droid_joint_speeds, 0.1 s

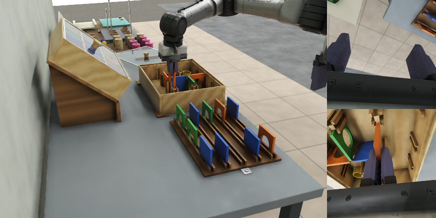R joints 108 86 -115 106 84 -88 -55, 403 -545 922, -3 -11 -99, 97 -26 0, 5. L joints 104 34 -85 114 106 -97 81, 436 107 1082, 0 0 -100, 0 -100 0, 94. Torso joints 268. Base. Camera 1001 388 1330, -45 -76 -46, -85 52 -2

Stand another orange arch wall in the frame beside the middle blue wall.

[-0.05, -0.01, -0.01, -0.01, 0.04, 0.10, 0.00, 1.00, 0.00, 0.00, 0.00, 0.00, 0.00, 0.00, 0.00, 0.00, 0.000, 0.000, 0.000, 0.00]
